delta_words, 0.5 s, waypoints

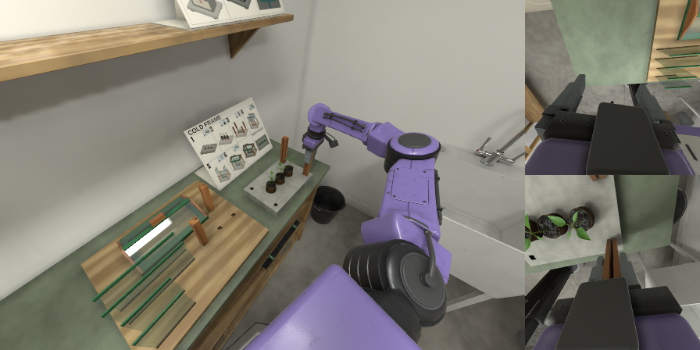R 210 550 637, -1 100 1, 65 0 76, 27. L -562 305 -65, 0 100 0, 80 0 60, 94. Base. Head -37 46. Camera 685, 0 72 70, 100 0 0

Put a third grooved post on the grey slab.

R down 2 open 15 L away 1 B500500500
